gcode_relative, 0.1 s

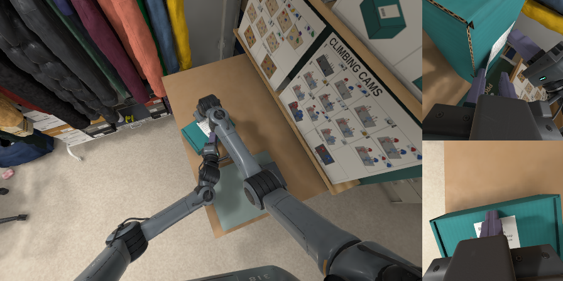R 639 -25 89, 28 14 -95, 45 -89 0, 0. L 522 -69 102, 92 -23 -32, 37 21 91, 26. Base. Head -9 69. Camera 215 -8 855, 36 -5 -93, -15 -99 0

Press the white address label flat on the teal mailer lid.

T1 G91 G1 X-0.1 Y-0.9 Z3.0
T2 G91 G1 X-18.9 Y6.5 Z12.9
